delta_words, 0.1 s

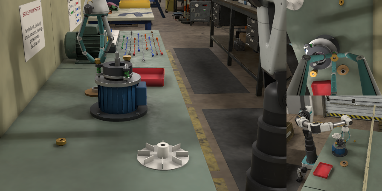R -151 280 1194, 0 100 0, -78 0 63, 22, tips 0 -17 198, 15 10 199, -16 7 199. Base. Camera 466, 0 32 95, 100 1 0

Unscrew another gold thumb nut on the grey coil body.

R left 1 up 4 ccw 41 close 15t500513496i484489494m517493493 B500500500
